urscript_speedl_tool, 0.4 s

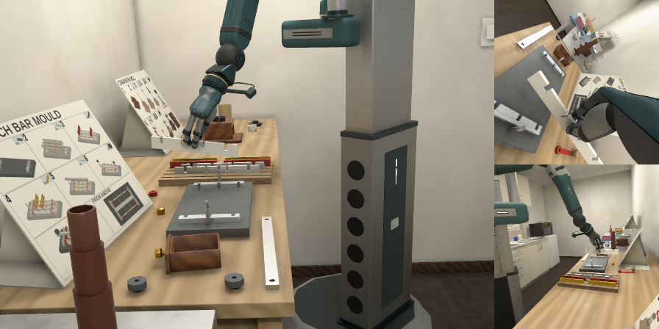R -143 268 1239, -34 94 8, -34 -4 -94, 1, tips 15 39 124, 21 55 126, 4 55 125. Base. Camera 412, -1 26 97, 100 5 0

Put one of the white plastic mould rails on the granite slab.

speedl(in_tool([0.000, 0.000, 0.000, 0.00, 0.00, 0.00]), a=5)
rq_move(255)
set_thumb([0.000, 0.009, -0.003])
set_index([-0.001, -0.004, -0.004])
set_middle([0.001, -0.002, -0.001])
set_base([-0.296, 0.027, -0.472])
